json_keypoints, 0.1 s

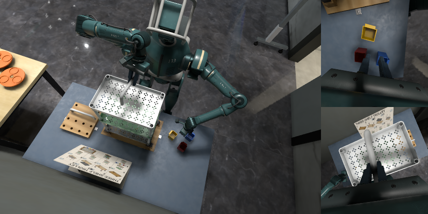R 369 -82 1273, 40 -8 -91, -18 -98 1, 16. L 360 295 791, 0 0 -100, -92 38 0, 26. Base. Camera 763 111 1949, -42 -3 -91, -30 95 10
{"right": {"points": [321.3, -72.5, 1383.1, 372.1, -64.4, 1273.3, 365.8, -99.4, 1273.5]}, "left": {"points": [360.2, 294.8, 910.8, 339.2, 303.4, 790.8, 381.2, 285.9, 790.8]}, "base": [0.0, 0.0, 0.000]}

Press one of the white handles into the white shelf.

{"right": {"points": [340.4, -14.5, 1382.3, 386.6, -9.2, 1271.2, 384.5, -29.4, 1271.2]}, "left": {"points": [360.2, 295.0, 910.7, 339.1, 303.5, 790.7, 381.2, 286.0, 790.8]}}
